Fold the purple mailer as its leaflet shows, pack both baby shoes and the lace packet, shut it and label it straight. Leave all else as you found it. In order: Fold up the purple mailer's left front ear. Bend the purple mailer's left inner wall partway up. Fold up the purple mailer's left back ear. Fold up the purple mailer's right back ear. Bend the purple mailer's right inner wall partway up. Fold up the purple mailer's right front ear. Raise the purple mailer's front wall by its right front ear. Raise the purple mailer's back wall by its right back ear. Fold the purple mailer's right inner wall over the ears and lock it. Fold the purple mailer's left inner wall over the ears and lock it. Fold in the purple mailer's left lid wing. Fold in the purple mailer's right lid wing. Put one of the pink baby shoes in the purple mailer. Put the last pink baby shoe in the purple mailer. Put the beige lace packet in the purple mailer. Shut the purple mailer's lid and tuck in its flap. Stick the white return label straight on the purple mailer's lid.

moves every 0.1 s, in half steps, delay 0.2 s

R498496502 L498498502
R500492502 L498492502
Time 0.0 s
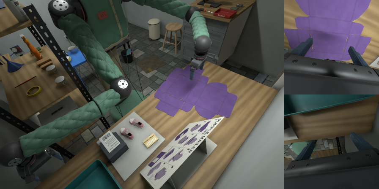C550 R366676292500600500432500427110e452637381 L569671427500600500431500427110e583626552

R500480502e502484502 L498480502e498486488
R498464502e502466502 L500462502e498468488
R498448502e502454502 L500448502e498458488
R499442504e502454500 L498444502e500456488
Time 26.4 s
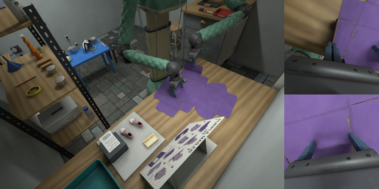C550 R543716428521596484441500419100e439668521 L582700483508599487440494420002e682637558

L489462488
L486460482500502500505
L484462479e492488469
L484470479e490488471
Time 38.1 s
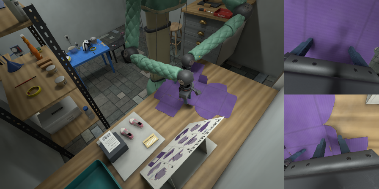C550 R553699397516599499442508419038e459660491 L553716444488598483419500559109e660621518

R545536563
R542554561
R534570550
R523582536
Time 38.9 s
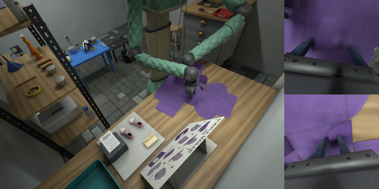C550 R566713414517599501442510419036e465667501 L553716444488598484419500559109e660621518

R496478501
R493438493
R483408475
R471406457
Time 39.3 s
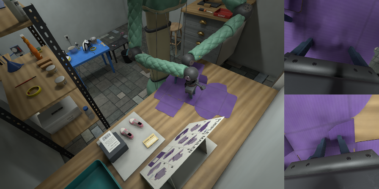C550 R565708414517599500442510419036e464666500 L553716444488598483419500559109e660621518

R451434448
R428466445
R411496450
R404512456
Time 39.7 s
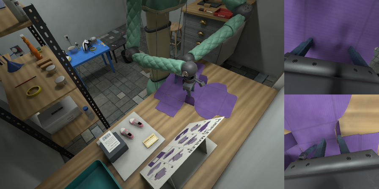C550 R555694404517599500442510419036e458661493 L553716444488598483419500559109e660621518

R405522463
R402530468
R405532472
R403532474
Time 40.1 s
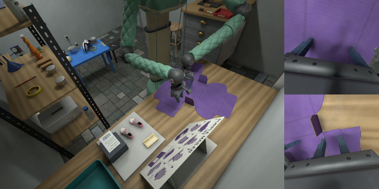C550 R534699395517598501442511419036e446658493 L553716444488598483419500559109e660621518

R411540471e471490506
R423556470
R449562477
R477548488
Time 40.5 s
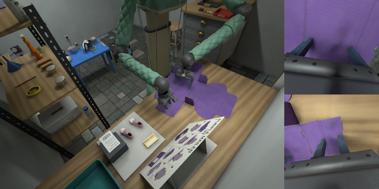C550 R514710388517598501442511419036e438655496 L553716444488598483419500559109e660621518

R498530500
R505512507
R506502511
R512502518
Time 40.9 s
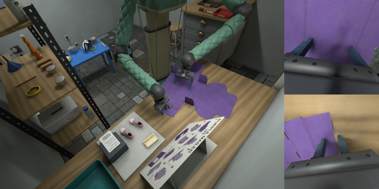C550 R512716388517599500442510419036e438656496 L553716444488598483419500559109e660621518

R512500518
R509498515
R506492509
R506482509
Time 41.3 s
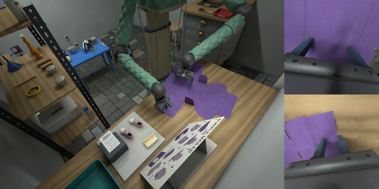C550 R514716389517599499442509419037e437656497 L553716444488598483419500559109e660621518

R506474511
R509470513
R511468516
R514464522
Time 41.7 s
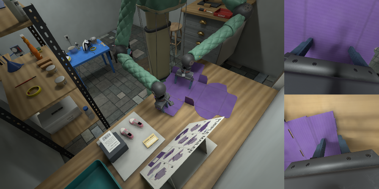C550 R514712390517599499442509419038e436656497 L553716444488598484419500559109e660621518

R519464527
R523466532
R526470538
R528476539
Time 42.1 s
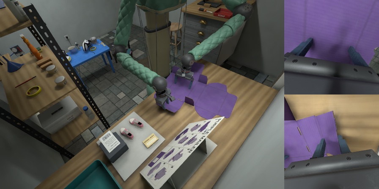C550 R516704393516599499442509419038e435655498 L553716444488598483419500559109e660621518

R523484534
R514496522
hold
hold
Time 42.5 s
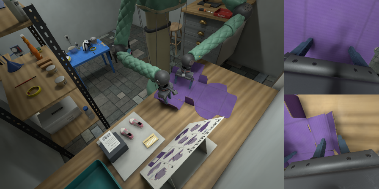C550 R520699398516599499442509419037e435656499 L553716444488598483419500559109e660621518

hold
hold
R492504491
R479506476502502498500
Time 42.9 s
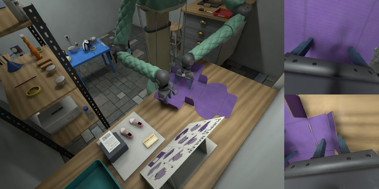C550 R520699398517599499442509419037e435656499 L553716444488598483419500559109e660621518

R468520459
R467534456
R478544472
R495544493
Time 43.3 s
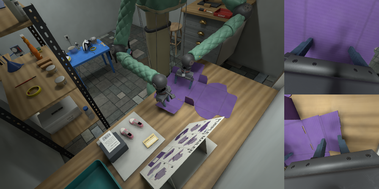C550 R514704391518598500441511420036e435655496 L553716444488598483419500559109e660621518

R509526513
R515504524
R518482527
R518470529
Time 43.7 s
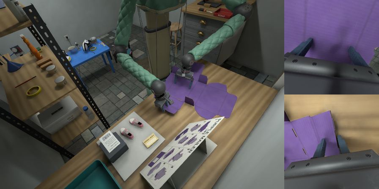C550 R515710391518598500441510420037e436656498 L553716444488598483419500559109e660621518

R521468533e511508504
R520466531502500500500
R519470527
R516476521
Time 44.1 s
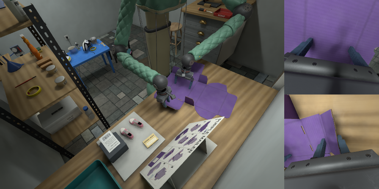C550 R518703397517599500441510420036e435657500 L553716444488598483419500559109e660621518

R511488514
hold
hold
hold
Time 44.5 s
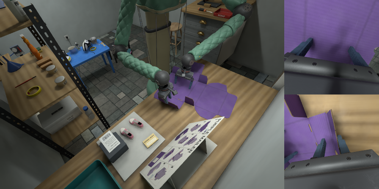C550 R520701399517599500441510420036e435657500 L553716444488598483419500559109e660621518

R500498502500500500496
hold
R501496504500500500496
R503496504500500500496
R500498502500500500496
